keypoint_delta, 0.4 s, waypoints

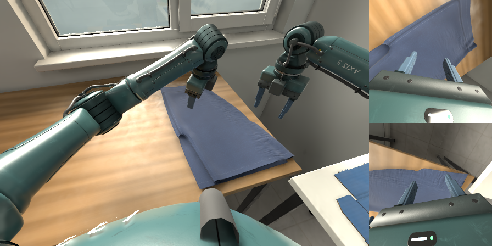R 273 336 391, 1 100 -1, 73 -1 -68, 70. L 36 332 447, -11 94 31, 42 -24 88, 67. Base. Head 9 46. Camera 1192, 0 72 70, 100 0 0

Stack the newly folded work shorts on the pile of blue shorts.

R457513525523500518477500482 L479507483475523466546501437 B500500500 E499500
